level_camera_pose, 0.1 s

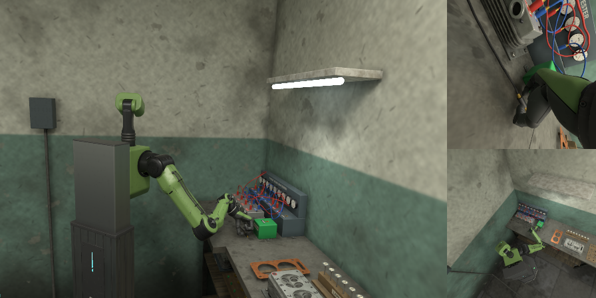R 157 709 1467, 20 90 -39, 88 1 47, 14, tips 17 27 106, 17 67 108, 6 44 74, -10 41 66. Base. Camera 1513, 1 16 99, 100 -5 0
R539677617520590461588501547014t500500500i500500500m500500500r500500500 B500500500

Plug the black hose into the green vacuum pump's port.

R539678617519590461588502547014i499502499
